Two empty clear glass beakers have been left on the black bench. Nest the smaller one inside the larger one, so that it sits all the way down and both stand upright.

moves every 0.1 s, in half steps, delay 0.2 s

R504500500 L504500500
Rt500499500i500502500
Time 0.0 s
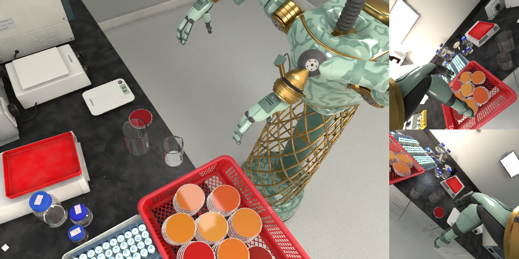C555 R504646441500600500415500448081t513490603i518589604m503590605e539624502 L539647354500600500585500552081t513510603i518411604m503411605e614603349

Rt500493497i500508496m500505498
Rt500486493i500514492m500512493
Rt499483489i500519487m500517488
Rt500486489
Ri500510491m500510492
Rt500496495i500504495
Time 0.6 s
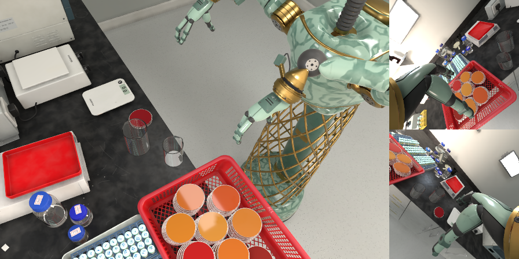C555 R504646441500600500415500448081t512477597i518601599m503600599e539624502 L539647354500600500585500552081t513510603i518411604m503411605e614603349

Rt501498498
hold
R504504500 L504506500
R504518500e498516496 L504520500e494520500
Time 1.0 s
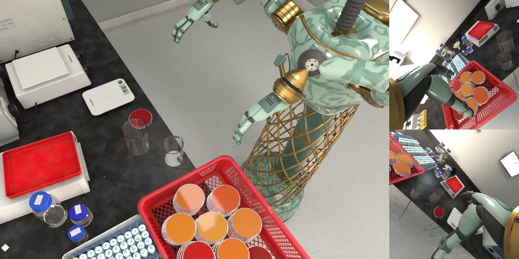C555 R504646441500600500415500448081t513469589i518610590m503610591e539624502 L539647354500600500585500552081t513510603i518411604m503411605e614603349

R504536498e498534496 L504536498e494538500
R502546498e498542496 L502546498e494546500
R502548500e498544498 L502550500e494546498
R504544500e498542498 L504546500e496544498
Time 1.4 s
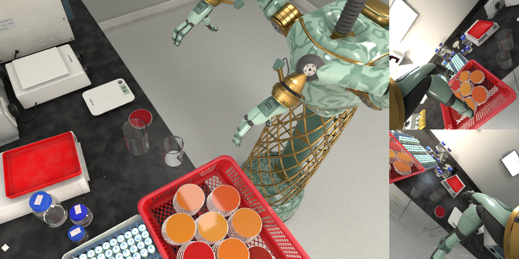C555 R504652440500600500415500448081t513469589i518610589m503610591e539630502 L539652353500600500585500552081t513510603i518411604m503411605e613609349

R504534500e498536496 L504534500e496540500
R504518500e498526494 L504518500e496532502
hold
hold
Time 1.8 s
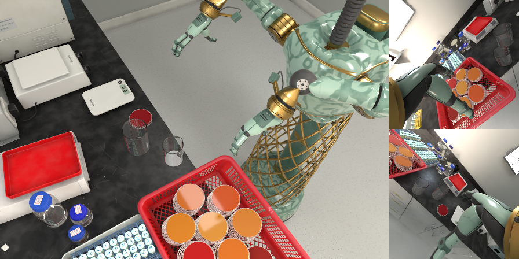C555 R504661441500600500415501448081t513469589i518610589m503610591e539638502 L539661353500600500585500552081t513510603i518411604m503411605e613616349

hold
R504502500
hold
R498502496498498498500 L498502502502498502500
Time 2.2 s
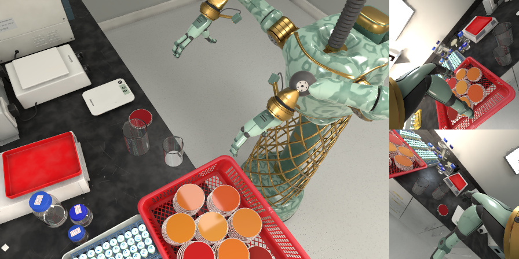C555 R504661441500600500415500448081t513469589i518610589m503610591e539639502 L539661354500600500585500552081t513510603i518411604m503411605e613618349

R490504492492494492500 L492504506504496504500
R478508486486490486500 L482506510506494508500
R468512482480486482500 L472508516508492510500
R464516480476488480500 L468512518510492510500
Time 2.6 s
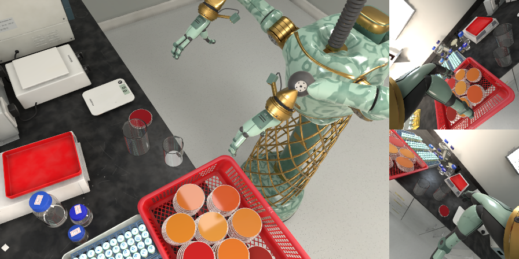C555 R502662439505600496417502445081t513469589i518610589m503610591e538640502 L537662354498600502584501554081t513510603i518411604m503411605e612618350

R462520480474490478500 L466514520510492512500
R464522482474492478500 L468514518510490512500
R466522482472496480500 L470514516512490512500
R466524482472500480500 L472516518512492512500
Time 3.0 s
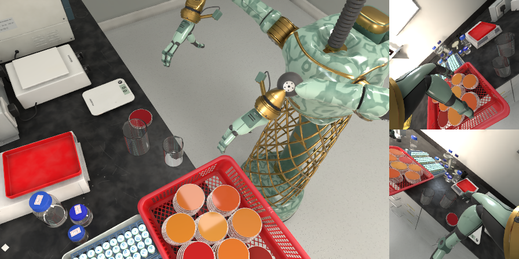C555 R495665435520596482422505438081t513469589i518610589m503610591e536641499 L530664358491599508581503559081t513510603i518411604m503411605e607618351

R466528482472504480500 L472518518510492512500
R468532482472508482500 L470520518510490512500
R468532482472512482500 L470522516510490512500
R468534484472514482500 L472522516510490512500
